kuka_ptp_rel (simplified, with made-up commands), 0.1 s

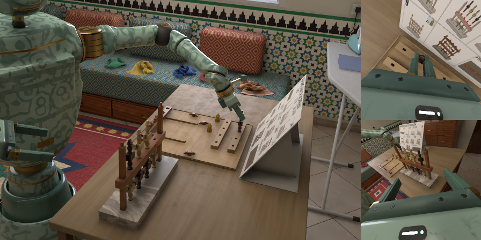R joints 88 76 -82 131 -69 27 -42, 462 -157 264, 36 88 -33, 93 -38 0, 110. L joints 104 84 -113 87 -138 61 52, 502 639 96, 37 44 -82, 76 -65 0, 13. Torso joints 280. Base. Camera 1219 -505 752, -60 66 -46, 72 69 6

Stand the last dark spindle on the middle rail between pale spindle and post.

L: GRIP(0.0)
